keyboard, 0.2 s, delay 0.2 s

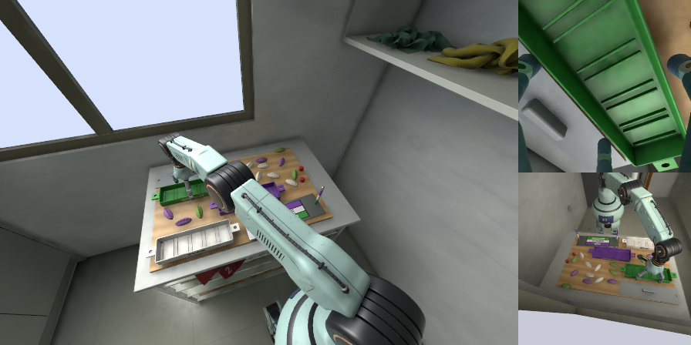R -323 681 511, -3 100 3, -69 0 -72, 135, tips 0 -76 147, 66 37 146, -66 37 146. Base. Camera 1552, 0 76 65, 100 0 0

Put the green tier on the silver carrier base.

> f1 x2 thumb 0 3 0 index -2 -1 -1 middle 2 -1 -1
